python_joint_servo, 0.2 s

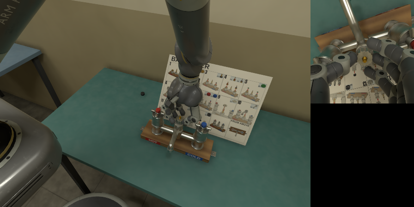R joints 56 44 33 111 -50 43 -84, 503 -242 158, 0 0 -100, 25 97 0, 25, tips 0 -21 175, 30 16 175, 0 28 178, -30 15 175. Torso joints 907. Camera 72 -367 661, 62 34 -70, 49 -87 1
arm.servo_j([0.976, 0.763, 0.584, 1.937, -0.872, 0.754, -1.473])
arm.gripper.move(0.025)
arm.move_thumb(0.000, -0.021, 0.175)
arm.move_index(0.030, 0.016, 0.175)
arm.move_middle(0.000, 0.028, 0.178)
arm.move_ring(-0.030, 0.015, 0.175)
torso.move(0.907)

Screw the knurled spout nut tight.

arm.servo_j([0.930, 0.739, 0.526, 1.944, -0.798, 0.723, -1.213])
arm.gripper.move(0.011)
arm.move_thumb(0.000, -0.007, 0.169)
arm.move_index(0.030, 0.015, 0.175)
arm.move_middle(0.000, 0.013, 0.175)
arm.move_ring(-0.030, 0.014, 0.175)
